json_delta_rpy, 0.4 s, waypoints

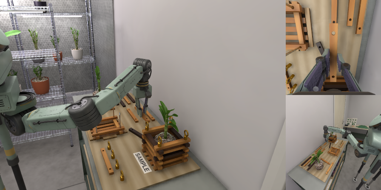R 767 -70 940, 1 -1 -100, 100 0 1, 17. Base. Camera 396 -921 1454, 37 84 -41, 92 -39 2

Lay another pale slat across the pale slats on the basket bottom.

{"arm": {"position": {"x": -117.9, "y": 66.4, "z": 44.5}, "rotation": {"roll": 0.2, "pitch": 0.5, "yaw": 0.0}, "grip": 0.08}, "base": {"forward": -0.1, "left": 0.0, "turn_left": 0.0}}
